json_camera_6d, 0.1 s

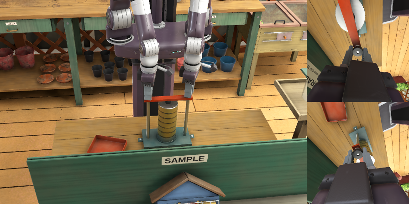R -20 -32 1505, -2 78 62, 12 -61 78, 30. L 152 -42 1522, -2 79 62, 31 -58 75, 30. Base. Camera 1168, 2 -79 -62
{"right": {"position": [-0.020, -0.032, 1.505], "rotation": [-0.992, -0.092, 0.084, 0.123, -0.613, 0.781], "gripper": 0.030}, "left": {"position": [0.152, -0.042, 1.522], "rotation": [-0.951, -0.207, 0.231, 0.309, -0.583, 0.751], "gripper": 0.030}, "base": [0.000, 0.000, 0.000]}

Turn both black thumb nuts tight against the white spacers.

{"right": {"position": [-0.020, -0.031, 1.505], "rotation": [-0.814, -0.367, 0.451, 0.581, -0.489, 0.650], "gripper": 0.020}, "left": {"position": [0.150, -0.042, 1.521], "rotation": [-0.688, -0.454, 0.567, 0.726, -0.409, 0.553], "gripper": 0.020}, "base": [0.000, 0.000, 0.000]}
